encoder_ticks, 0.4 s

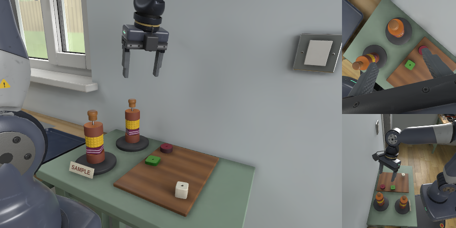R joints 17 9 93 16 71 114, 441 -58 266, 22 21 -95, 70 -71 1, 80. Torso joints 505. Camera -116 -294 347, 92 24 -32, 26 -96 5
2247,2145,3103,2232,2853,3340,80,505

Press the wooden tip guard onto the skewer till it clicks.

2249,2145,3100,2230,2857,3339,80,505
